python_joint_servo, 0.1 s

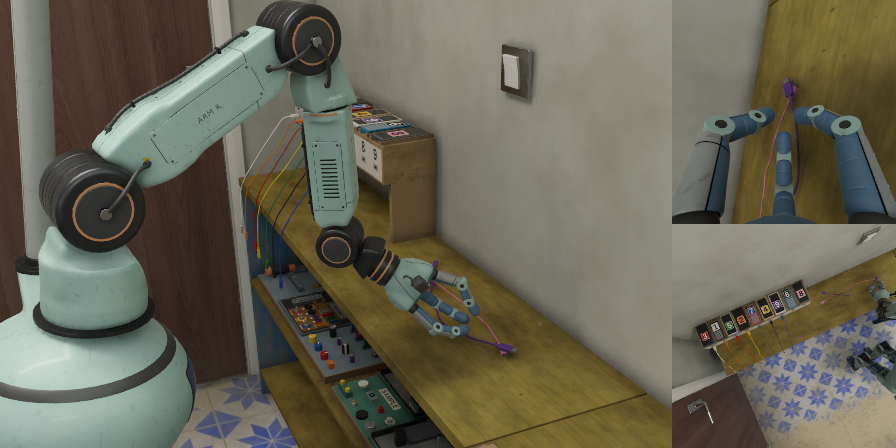R joints -6 48 121 -137 54 -3, 533 -73 817, 68 -47 -56, -46 32 -83, 25, tips 0 -20 147, 18 10 146, -18 10 146. Torso joints 277. Base. Camera -122 -1028 1460, 38 85 -37, 90 -42 -5
arm.servo_j([-0.112, 0.841, 2.106, -2.393, 0.945, -0.061])
arm.gripper.move(0.025)
arm.move_thumb(0.000, -0.020, 0.147)
arm.move_index(0.018, 0.010, 0.146)
arm.move_middle(-0.018, 0.010, 0.146)
torso.move(0.277)
base.move(0.000, 0.000, 0.000)

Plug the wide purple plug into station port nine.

arm.servo_j([-0.111, 0.850, 2.104, -2.400, 0.950, -0.054])
arm.move_index(0.018, 0.010, 0.147)
arm.move_middle(-0.017, 0.010, 0.147)
